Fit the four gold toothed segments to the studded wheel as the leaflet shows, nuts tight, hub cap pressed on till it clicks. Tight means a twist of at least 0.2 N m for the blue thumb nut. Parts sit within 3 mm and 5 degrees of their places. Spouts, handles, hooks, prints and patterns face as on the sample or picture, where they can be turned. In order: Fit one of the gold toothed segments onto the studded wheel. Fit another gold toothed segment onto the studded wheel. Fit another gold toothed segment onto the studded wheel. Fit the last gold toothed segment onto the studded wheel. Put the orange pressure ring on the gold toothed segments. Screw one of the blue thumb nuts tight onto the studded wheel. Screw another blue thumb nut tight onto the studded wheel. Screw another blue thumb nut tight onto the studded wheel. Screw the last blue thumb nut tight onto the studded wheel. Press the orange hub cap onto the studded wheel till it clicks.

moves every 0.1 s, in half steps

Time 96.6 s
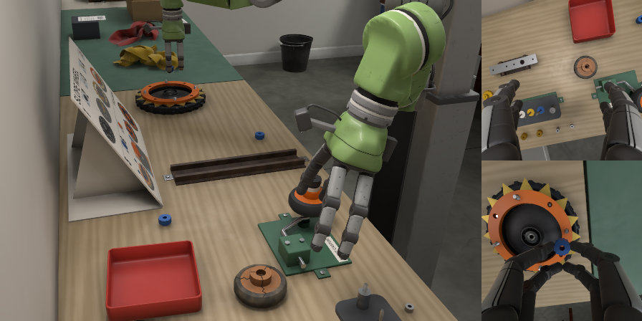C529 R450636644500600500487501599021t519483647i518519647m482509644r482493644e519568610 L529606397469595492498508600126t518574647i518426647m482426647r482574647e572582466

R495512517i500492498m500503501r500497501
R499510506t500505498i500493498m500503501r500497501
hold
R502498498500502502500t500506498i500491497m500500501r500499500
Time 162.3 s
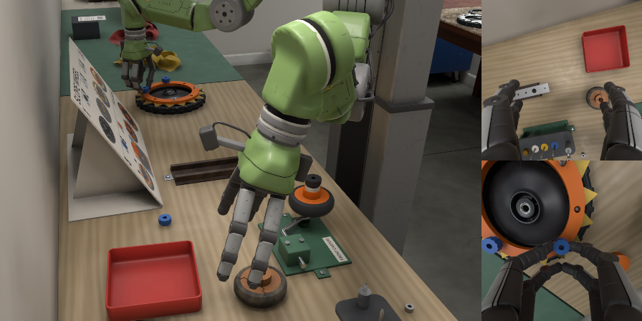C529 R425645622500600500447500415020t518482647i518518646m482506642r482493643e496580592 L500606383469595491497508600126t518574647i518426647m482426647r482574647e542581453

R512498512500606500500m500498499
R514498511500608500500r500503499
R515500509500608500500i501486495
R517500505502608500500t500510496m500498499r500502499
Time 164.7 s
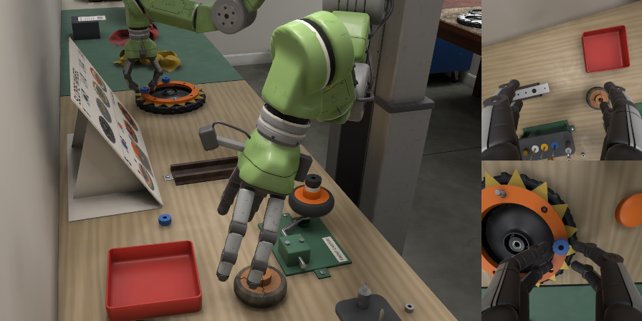C529 R427645624501600500407501464032t519476647i518524646m482523646r482477647e497581592 L500606383469595491497508600126t518574647i518426647m482426647r482574647e542581453

R489498492500400500500
R490498488500400500500
R492498488500398500500
R496500487500398500500
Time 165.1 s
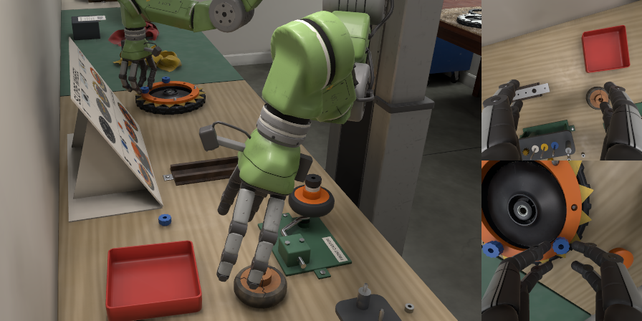C529 R425645622500600500458501409032t519476647i518524646m482523646r482477647e496580592 L500606383469595491497508600126t518574647i518426647m482426647r482574647e542581453

R500500486500400500500
R503498484498400500500
R505500485498400500500
R506500487500398500500
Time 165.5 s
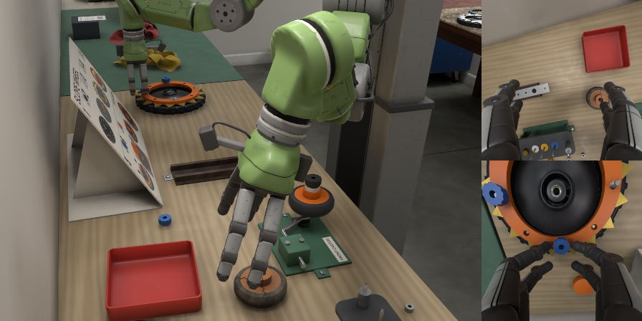C529 R425645619500600500532500405032t519476647i518524646m482523646r482477647e496580591 L500606383469595491497508600126t518574647i518426647m482426647r482574647e542581453

R510500488500398500500
R512498490500398500500
R515500492500398500500
R515500494500400500500
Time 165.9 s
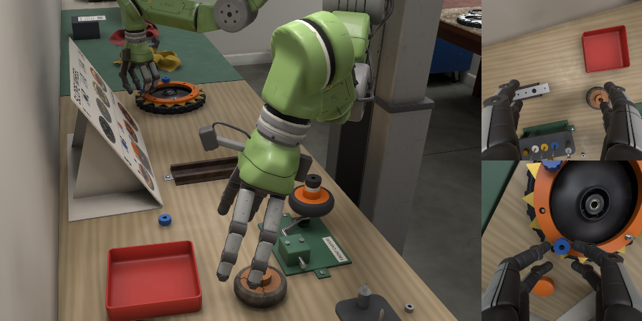C529 R427645616500600500589500454032t519476647i518524646m482523646r482477647e499580589 L500606383469595491497508600126t518574647i518426647m482426647r482574647e542581453

R517498497500400500500
R518498499500398500500
R515500505498398500500
R515500507498398500500
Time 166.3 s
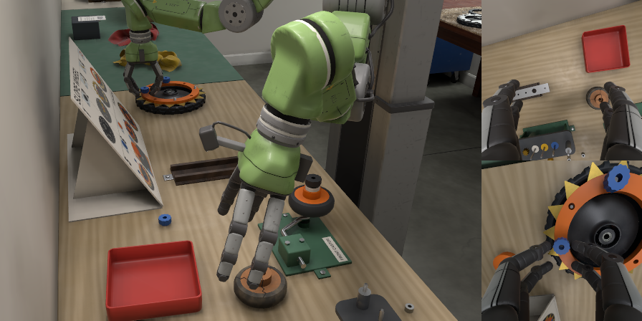C529 R430645616500600500596500528032t519476647i518524646m482523646r482477647e502579588 L500606383469595491497508600126t518574647i518426647m482426647r482574647e542581453

R515500509500398500500
R514500511500398500500t500502500i500499500m500499500r500502500e508486499
R512500514500398500500t500506500i500495500m500496500r500505500
R508498515500402500500
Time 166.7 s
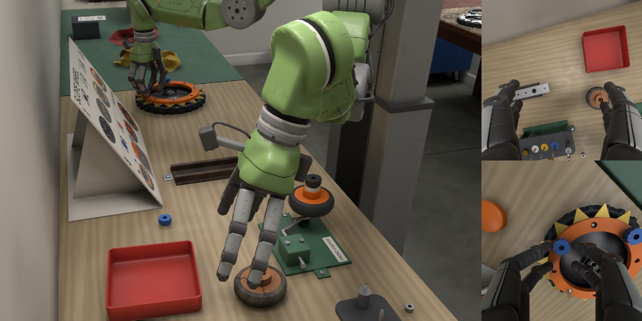C529 R433645618500600500550500587028t519478647i518523646m482522646r482478647e504577588 L500606383469595491497508600126t518574647i518426647m482426647r482574647e542581453

R504498511500434500500t500506500i500495500m500496500r500505500
R503498505500472500500t500501499i500496500m500496500r500504500
R504500501t500508497i500490497m500491497r500509497
Rt500517492i500477490m500479491r500521490
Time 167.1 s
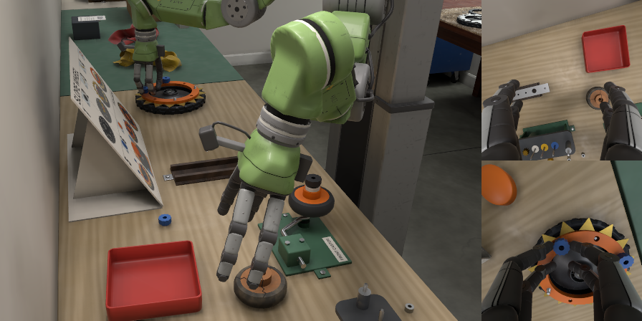C529 R433645619500600500522500598022t519481647i518519647m482517646r482484646e504576588 L500606383469595491497508600126t518574647i518426647m482426647r482574647e542581453

R502500500500504500500t500525488i500467482m500470484r500530483
R499500496500538500500m500477487r500524486
R498498489500580500500t500523490i500468484m500483491r500518491
R494498489500600500500i500469485m500484492r500516492
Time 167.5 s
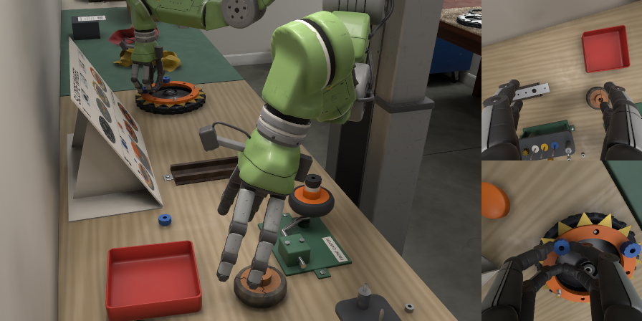C529 R433645618501600500549500587019t519483646i518518646m482506641r482496641e504577588 L500606383469595491497508600126t518574647i518426647m482426647r482574647e542581453

R490498488500606502500t500522490i500470485
R487498492500608502500t499521491i500471487m500485493r500514493
R487498494500608500500t500519492i500473488m500487494r500513494
R486498498500608500500t500518493i500475489m500489495r500511495
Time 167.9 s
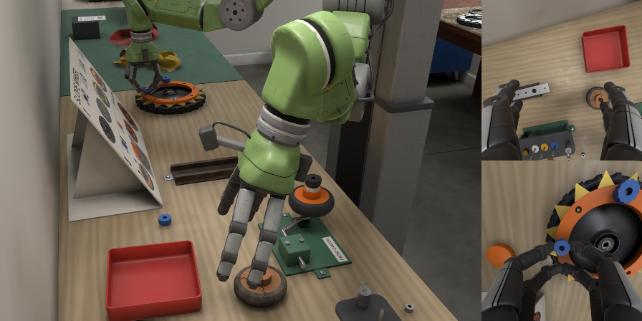C529 R430645616500600500597500525019t518483646i518518646m482506642r482495642e502578588 L500606383469595491497508600126t518574647i518426647m482426647r482574647e542581453

R486498500500608500500t500517493i500476489m500490495r500510495
R485498504500608500500t500515494i500478491m500492496r500508496
R487498506500608500500t500514495i500480492m500494497r500506497
R488498510502608500500t500513495i500481493m500495498r500505498
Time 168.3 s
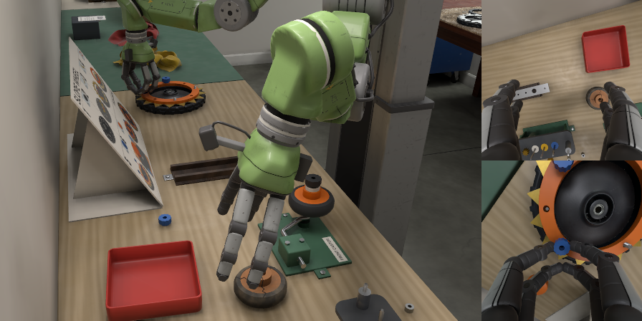C529 R427645616501600500585499447019t518483646i518518646m482507642r482495642e498579589 L500606383469595491497508600126t518574647i518426647m482426647r482574647e542581453

R490500512502606500500i500482493m500496498r500504498
R492500513500606502500t500512496i500483494m500497499r500503499
R493498515500608502500t500511496i500484494m500498499r500502499
R497498516500608500500i500485494
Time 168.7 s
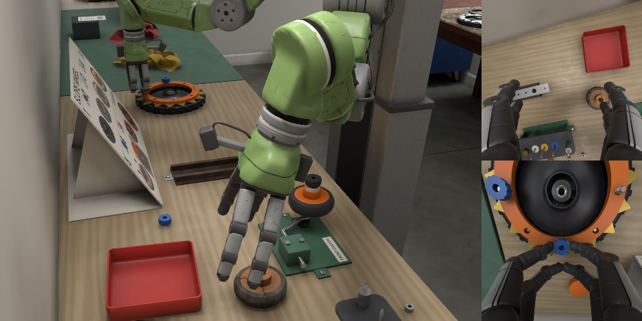C529 R425645619500600500521500402020t518482647i518518646m482507643r482495643e496579591 L500606383469595491497508600126t518574647i518426647m482426647r482574647e542581453

R501500518500608500500t500510497i500486495m500499500r500501500
R505500517500608500500
R508498515500608500500m500499500r500501500
R510500514500608500500t500509497i500488496m500501500r500499500
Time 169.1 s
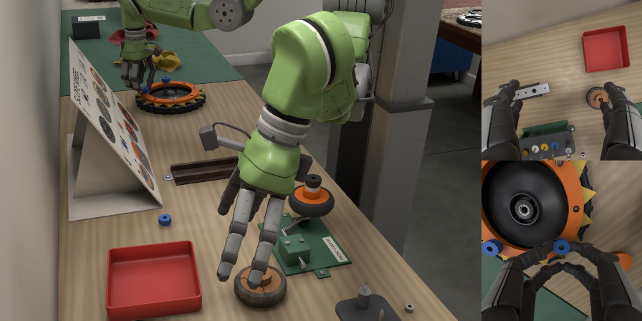C529 R425645623501600500444500417020t518482647i518518646m482508643r482494643e496580592 L500606383469595491497508600126t518574647i518426647m482426647r482574647e542581453

R512500512500608500500t500508497i500490496m500502500r500498500
R514500511502608500500t500507497i500492497m500504501r500496501
R515500507502606500500
R518500503500606502500t500508497i500490497m500500501r500499500
